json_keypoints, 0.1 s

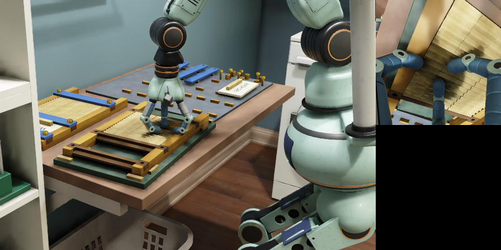R 364 176 45, 0 0 -100, 96 -29 0, 36, tips 0 -32 134, 19 12 132, -19 12 132. Base. Camera 148 1351 550, 12 -92 -38, -99 -15 4
{"arm": {"points": [364.3, 175.4, 165.4, 337.7, 184.0, 45.4, 391.2, 168.0, 45.4], "thumb": [0.0, -32.3, 133.6], "index": [19.2, 11.9, 132.1], "middle": [-19.4, 11.9, 132.0]}, "base": [0.0, 0.0, 0.000]}

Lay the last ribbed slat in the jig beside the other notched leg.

{"arm": {"points": [363.5, 171.9, 171.5, 332.9, 181.7, 51.5, 394.5, 163.2, 51.5], "thumb": [0.0, -34.8, 138.2], "index": [21.3, 12.5, 132.1], "middle": [-21.0, 12.5, 131.9]}, "base": [0.0, -0.1, 0.000]}
